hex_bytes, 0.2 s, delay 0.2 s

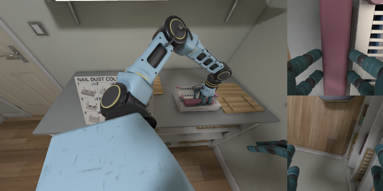R 346 304 9, 0 100 0, -30 0 95, 112, tips 19 -66 131, 19 66 131, -19 66 131, -19 -66 131. L 356 483 379, 0 100 0, -4 0 100, 37, tips 18 26 130, 19 -27 131, -19 -27 131, -19 26 130. Base. Head 72 49. Camera 578, 0 75 66, 100 0 0

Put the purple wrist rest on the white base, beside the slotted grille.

8007FC8008008008000008008008008008008008008008008008008008007FB7FE80080080097A80081E80780080080080080080080081C808800800800800800
